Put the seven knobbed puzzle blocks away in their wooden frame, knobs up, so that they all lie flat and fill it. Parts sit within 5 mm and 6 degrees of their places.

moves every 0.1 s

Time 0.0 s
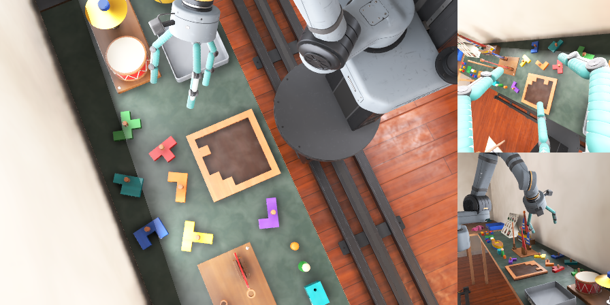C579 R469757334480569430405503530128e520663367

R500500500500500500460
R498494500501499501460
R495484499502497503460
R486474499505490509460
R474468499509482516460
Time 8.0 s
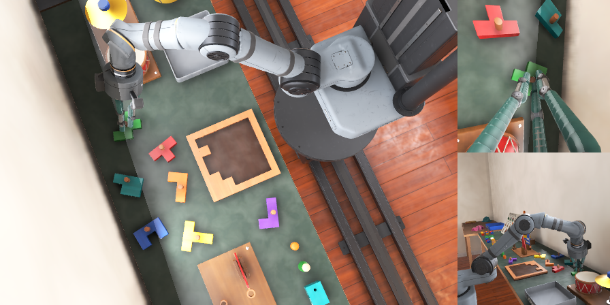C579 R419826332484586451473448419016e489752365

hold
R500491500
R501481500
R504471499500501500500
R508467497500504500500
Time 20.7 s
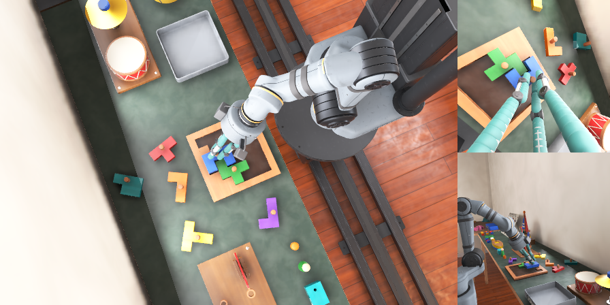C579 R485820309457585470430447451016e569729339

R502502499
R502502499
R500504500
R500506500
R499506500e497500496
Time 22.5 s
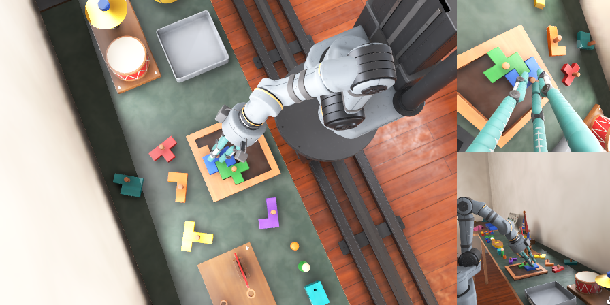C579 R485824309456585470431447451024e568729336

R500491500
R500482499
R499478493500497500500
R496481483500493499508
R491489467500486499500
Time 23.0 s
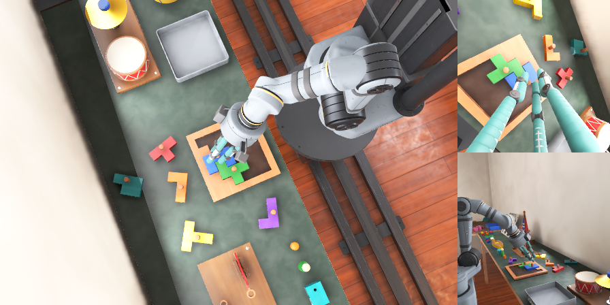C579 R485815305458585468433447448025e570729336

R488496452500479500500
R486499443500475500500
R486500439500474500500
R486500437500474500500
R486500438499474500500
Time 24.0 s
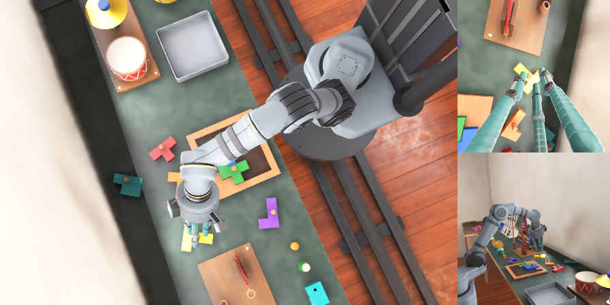C579 R472816252494587451489450414032e527741319

R499506497
R500504500
hold
hold
hold
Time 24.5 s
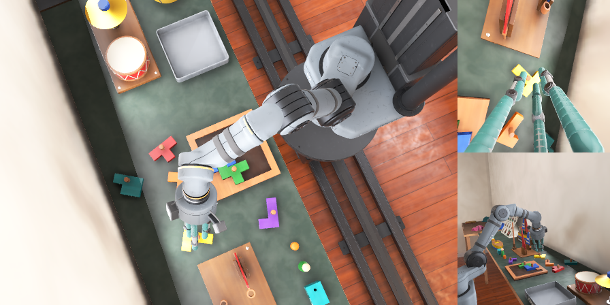C579 R472818252494586449490449415032e526742319

hold
R500505499
R500511499
R500515499500499500500
R499516500
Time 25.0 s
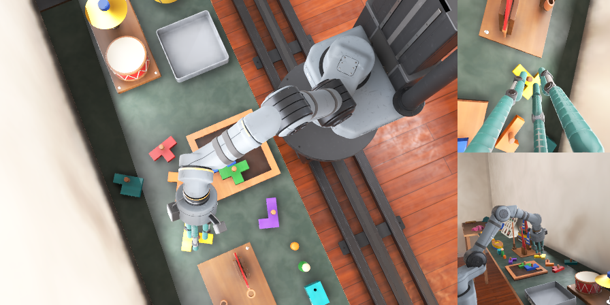C579 R472823251495586449491449415032e525742318

R499512500
R500508500500500500468
R501504500
hold
R500501500
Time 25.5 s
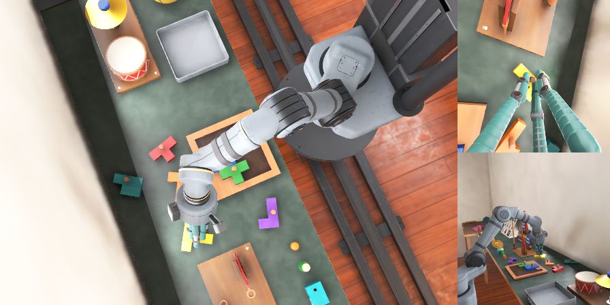C579 R472826251495586449491449415017e525743317

hold
hold
hold
hold
hold
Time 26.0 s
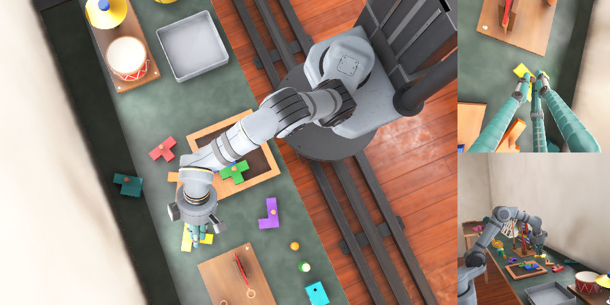C579 R472826251495586449491449415015e525743317

R500499500
R500491500
R500481500
R501471502500501501500
R503468507500504500500
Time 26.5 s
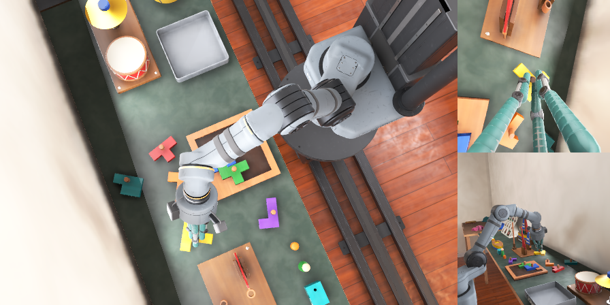C579 R472817252493586449490449415015e526741319

R509475519500509500500
R514487532500515500500
R519495544500520500500e549481519
R522499551501523499500
R524501554501525499500
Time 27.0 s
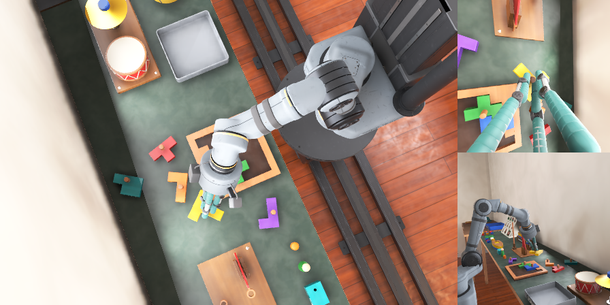C579 R481811273477585453463447424015e548732328

R523501555501525499500
R523501555501525499500
R523502555502526499500
R523502554502525499500
R522501552501525499500e546501501
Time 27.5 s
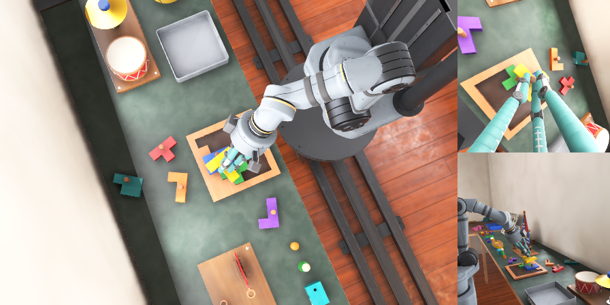C579 R492811299459585466435447446015e577729336

R518503546501522498500e536501497
R515505537502517499500e525500498
R508510523502511499500
R504515511
R501515504
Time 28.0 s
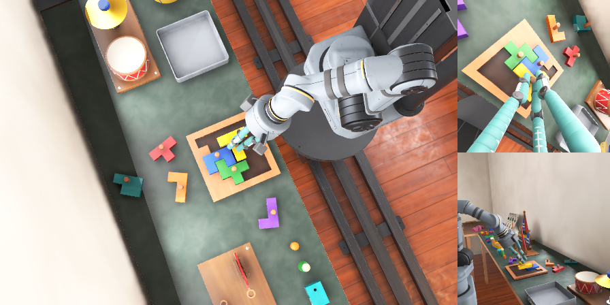C579 R499816315453586478422448464015e588729335

R499511502500501500500
R500506501
hold
hold
hold
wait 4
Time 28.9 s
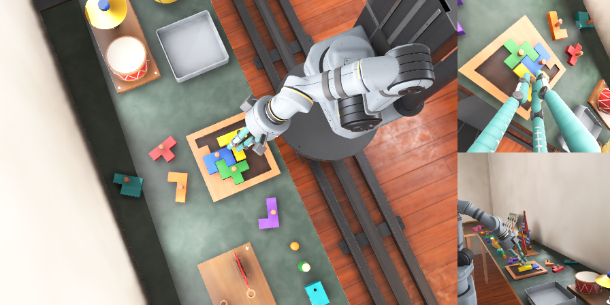C579 R499818315453586479422448465015e587729335

R499501500500499500500
R499502499
R500504499
R500505500
R500504500
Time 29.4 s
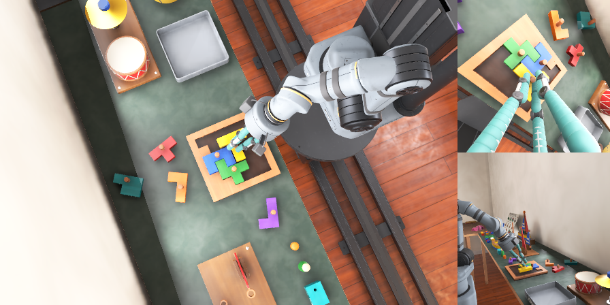C579 R499820315453586478422448464015e586729335

R500502499
R500502499
R500504500
R500506500
R499506499
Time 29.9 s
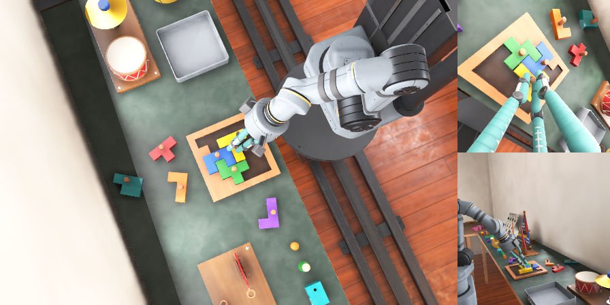C579 R498822315453586478422448464015e584729335

R499505499
R500504499
hold
hold
hold
R500500500500500500510
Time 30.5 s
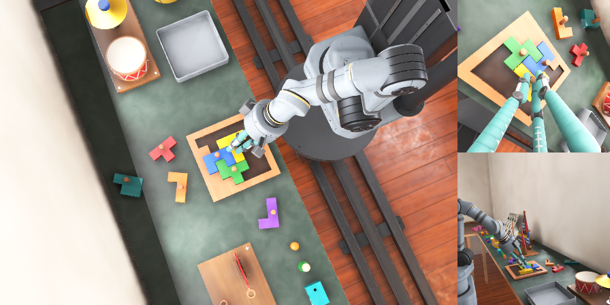C579 R498824314453586478422448464015e583729335

R500500500500500500509
hold
hold
hold
hold
R500492499
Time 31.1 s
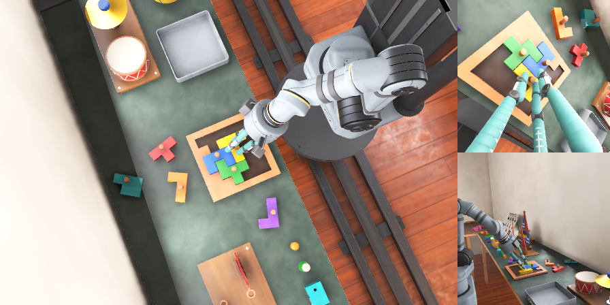C579 R498824314453586478422448464024e583729335

R499484499
R495478500500499500500
R487479501500498500507
R471487501500497500500
R456495500500495500500
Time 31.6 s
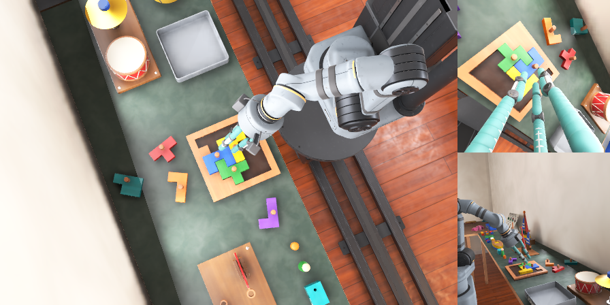C579 R492814314454586477423448462031e581729335

R446500500500494500500
R443500500500494500500e442507499
R441499500500493500500e441511500
R442499500500493500500
R443500501500494501500
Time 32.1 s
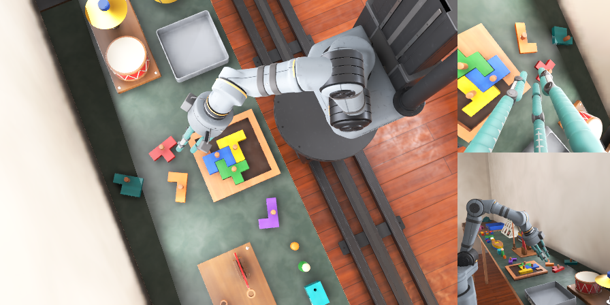C579 R462814315459587473427451453031e550733335

R449501501499495501500
R464503500499496501500
R478506500
R491506499499499502500
R497505499
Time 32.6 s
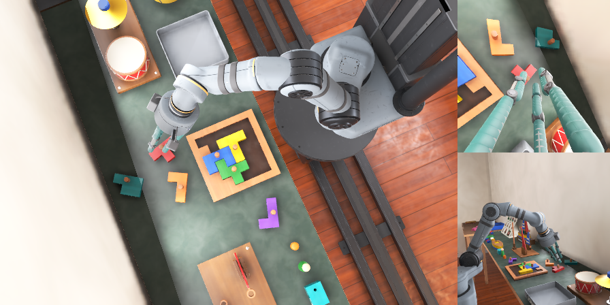C579 R445817315460587470430450449031e533738337

R500504500500500501500
hold
R500500500
hold
hold
hold
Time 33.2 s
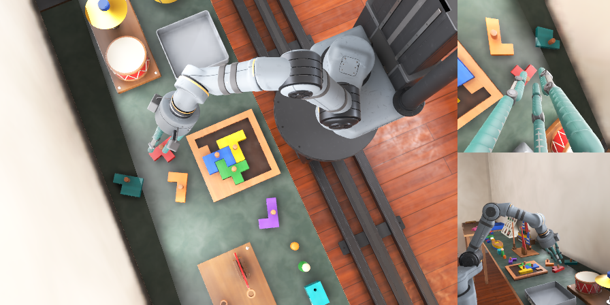C579 R445818315459586470430450449031e533738337

R501505500
R501510500
R501515500
R501516500
R500512500
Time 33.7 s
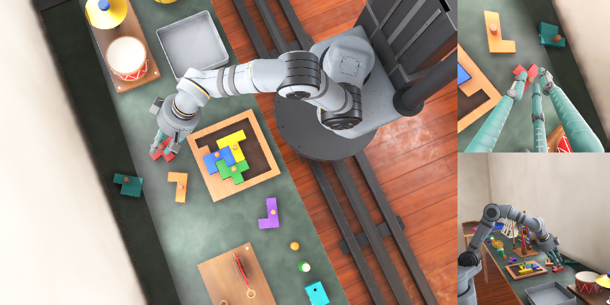C579 R446824315459586470431450449031e532739337

R500508500500500500468
hold
R500502500
hold
R500501500
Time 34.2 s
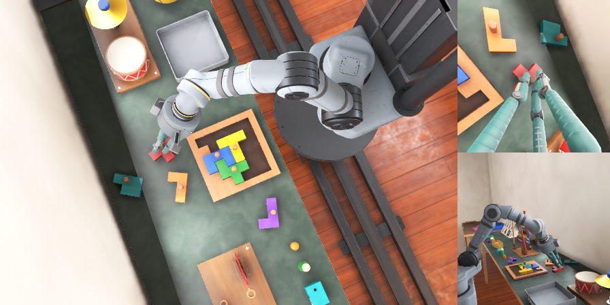C579 R446825315459586470431450449017e531739337

R500501500
hold
hold
hold
R500491500
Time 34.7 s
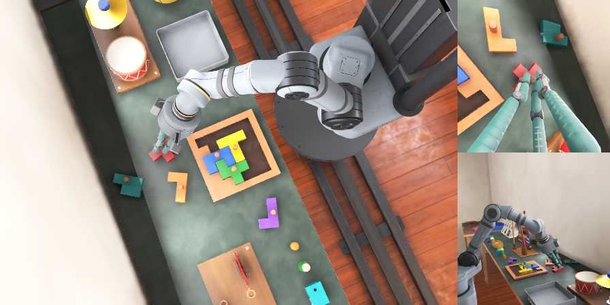C579 R446825315459586470431450449015e531739337

R501481500
R503470501500501500500
R508467502500502500500
R522475504500505500500
R537487507500509500500
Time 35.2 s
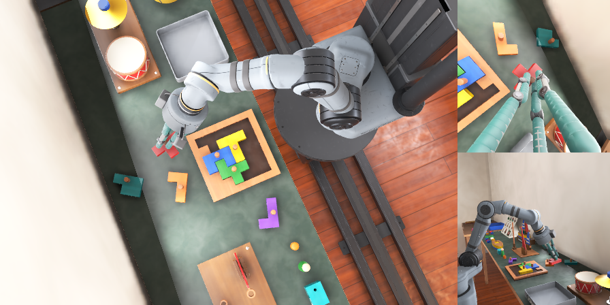C579 R452812316457586472428449453015e539735337

R550496510500511500500
R555500512500512499500
R552503511501512499500
R543505509501510499500
R528510506501507498500
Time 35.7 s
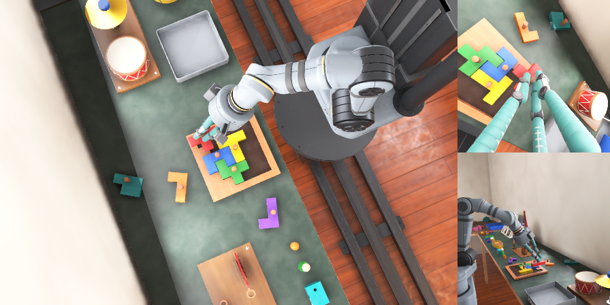C579 R477812321452586481421448468015e568729335

R513515504
R504516501500501499500
R501512500
R501506500
R500502501
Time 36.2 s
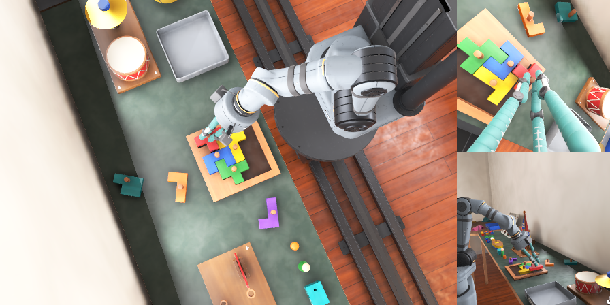C579 R479818322452586482420449469015e569729335

hold
R500500500
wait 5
R499501500500501500500
R498503499
R498504499
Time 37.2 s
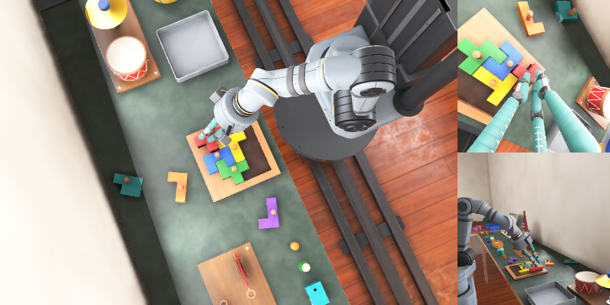C579 R479819322452586483419449470015e568729335

R499503499
R500503500
R501503500
R502502500
R502501499500501500500
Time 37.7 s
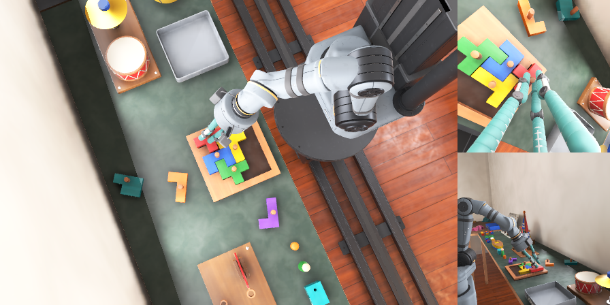C579 R479820322452586483419449470015e567729335

R502503499
R501505500
R500506501
R499506500
R500500500
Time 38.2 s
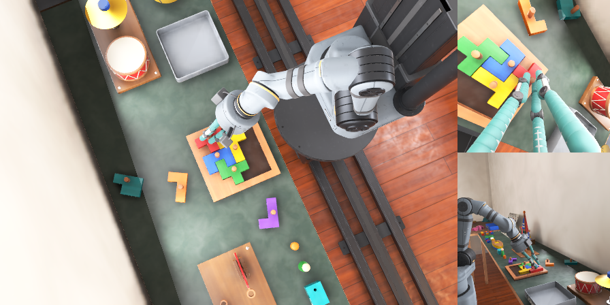C579 R480821322452586483419449471015e567729335

hold
R499500499
hold
hold
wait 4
R500501500
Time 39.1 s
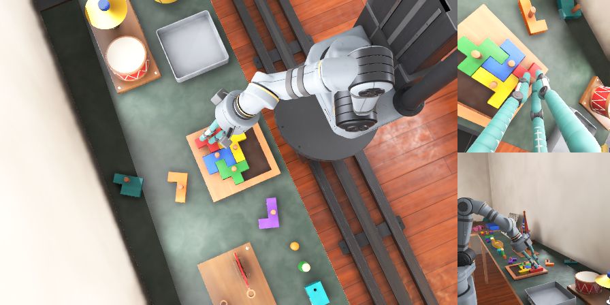C579 R480821322452586483419449471015e567729335

R500503500
R499505500500499500500
R499507500
R499501500500500500500
hold
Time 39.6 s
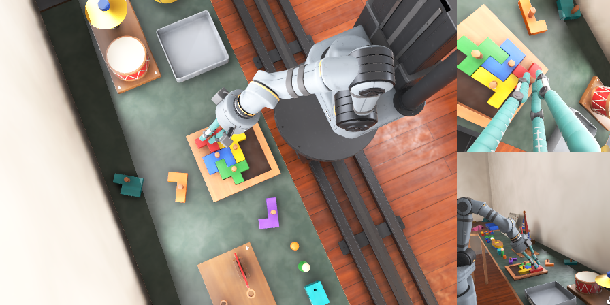C579 R480821322452586482419449471015e568729335

R499500499
hold
hold
hold
hold
R499497500501499500500
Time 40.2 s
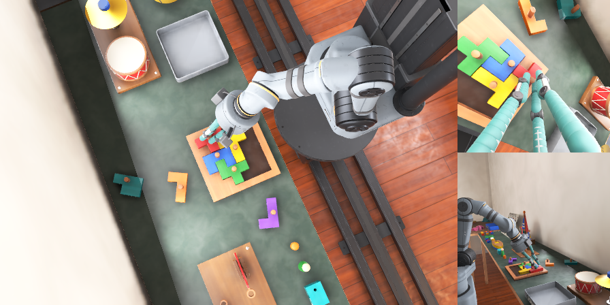C579 R480821322452586483419449471016e567729335

R500493500
R500490500
R501491500
R500494499
hold
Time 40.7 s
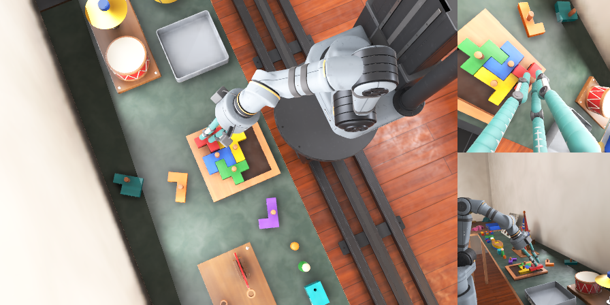C579 R480818322452586483419449470016e569729335

R500500500
hold
hold
hold
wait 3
R499501501500502498500
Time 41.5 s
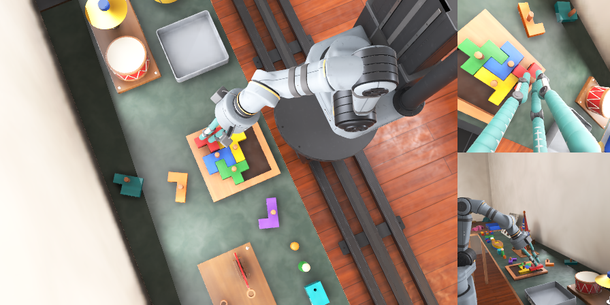C579 R480818322452586483419449470016e569729335

R498503502501504497500
R498504502
R499504501
R500504500
R500504500
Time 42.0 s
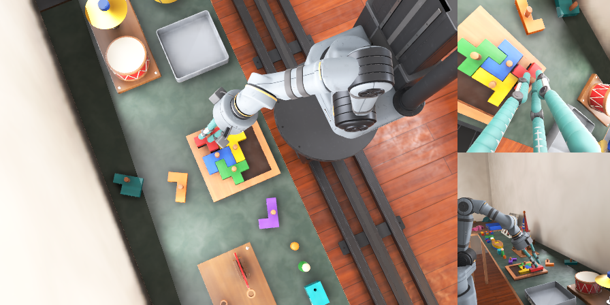C579 R479820322454588486417452472016e567729335

R501503499
R502501499
R502503499500501500500
R501505500
R500506500
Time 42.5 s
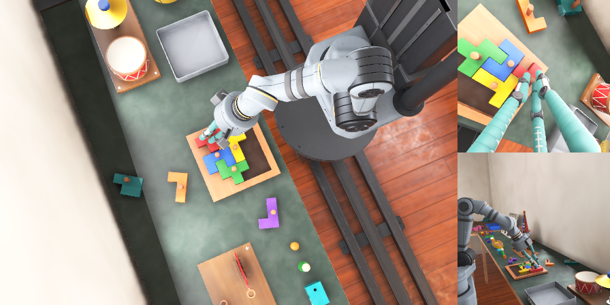C579 R480821322454588486417452473016e567729334

R499505500500499500500
R499505500
R499500500500500500500
hold
hold
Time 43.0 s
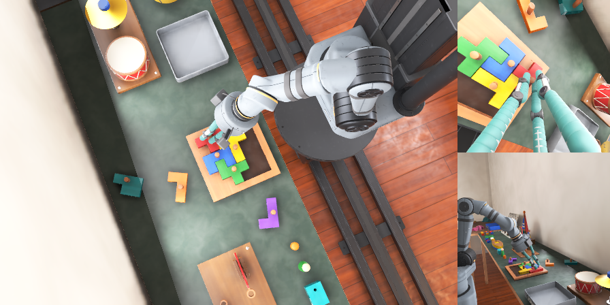C579 R480822322454588486417452473015e567730334

hold
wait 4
R499500500500499500500
R499502500
R499503500
R499504500
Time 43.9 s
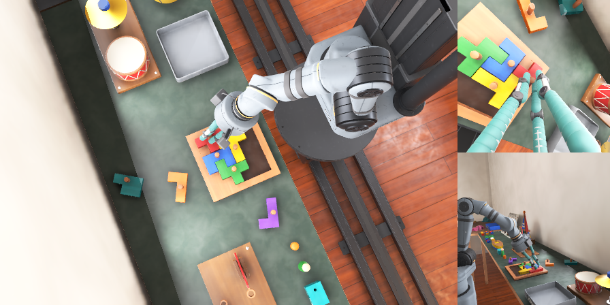C579 R480822322454587485417451473015e566729334

R499505500
R498504500
R499500500
hold
hold
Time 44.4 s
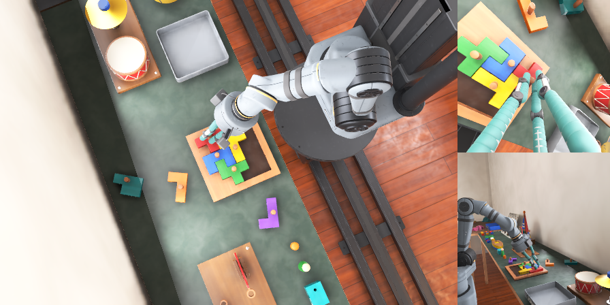C579 R480822322454588485417452473015e566730334

hold
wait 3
R499496500
R499491500
R499488501
R500489501
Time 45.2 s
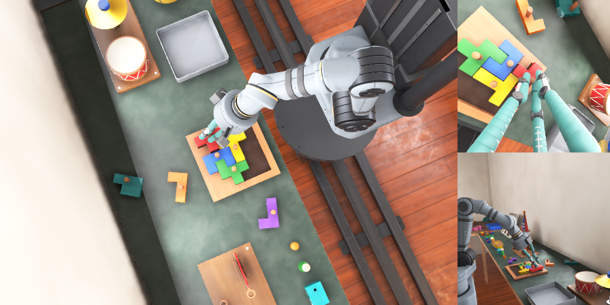C579 R480819322454588486417452472015e567729335

R501493500
hold
hold
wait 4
R499500500501500499500
R499500499501501497500
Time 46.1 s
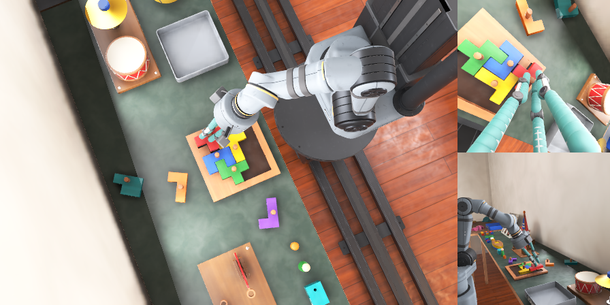C579 R480817322454588486417452472015e568729335

R498501499502502495500
R497501499503502493500
R497501499502501494500
R498502500501501496500
hold
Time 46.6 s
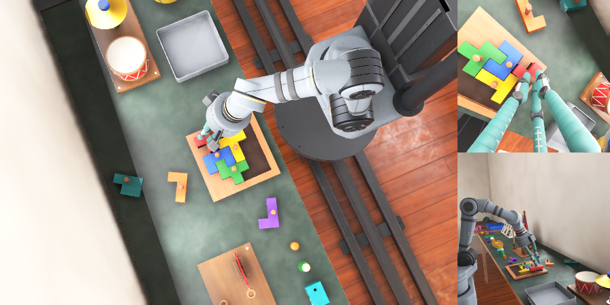C579 R478818322463592490412462473015e562730334

hold
hold
hold
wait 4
R500501500501500499500
R500502500501501498500
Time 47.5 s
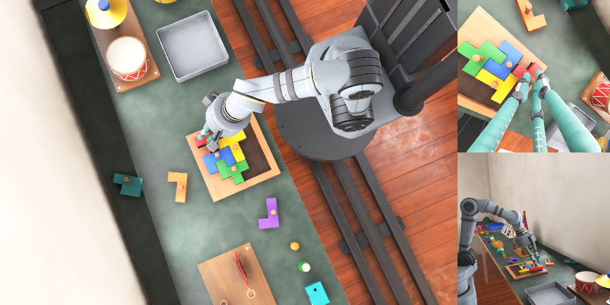C579 R479818322464593491411463473015e561730334

R500504500500501498500
R500505500
R501504500
R502502499
R502502499
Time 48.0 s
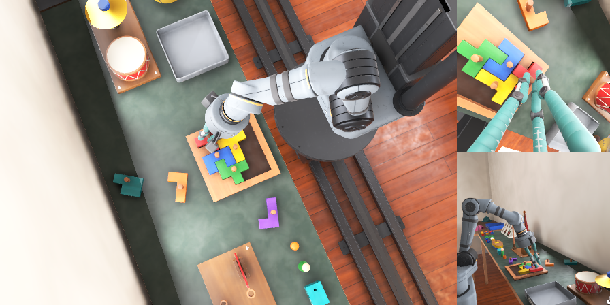C579 R479820322465593491410464474015e560730333

R501504500
R500506500
R499506500
R499505500
R499503501
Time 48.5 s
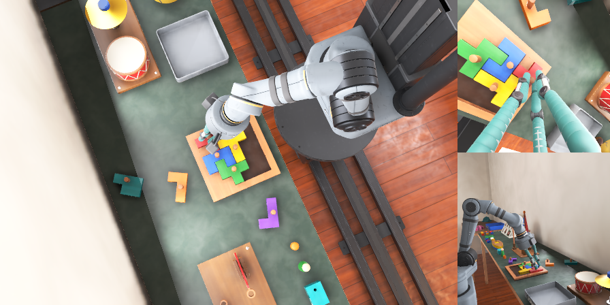C579 R479823321465593491410464474015e559731333

R500502501
hold
hold
hold
R499501500500500500510
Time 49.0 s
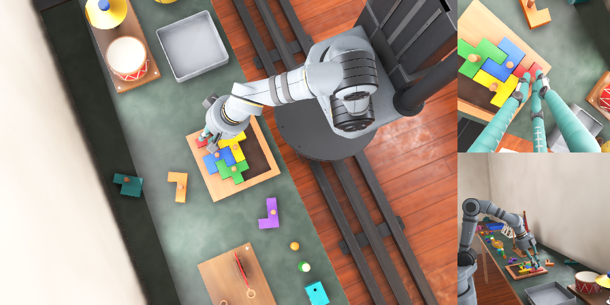C579 R479823322465593491410464474016e559731333

R499501500500500500508
hold
hold
hold
hold
R500492500
